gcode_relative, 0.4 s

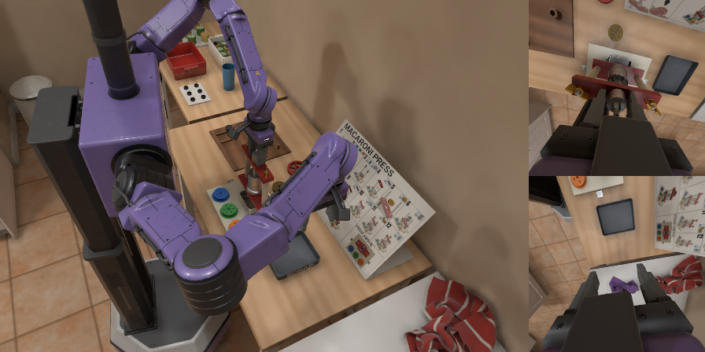R 439 -300 1108, -1 0 -100, 98 21 -1, 70. L 374 14 1023, -1 0 -100, 24 -97 0, 40. Base. Camera 159 -769 1825, 20 64 -74, 97 -24 5

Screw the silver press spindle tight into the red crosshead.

T2 G91 G1 X-0.4 Y-0.5 Z-0.3 A0.0 B0.0 C7.8 S39.8
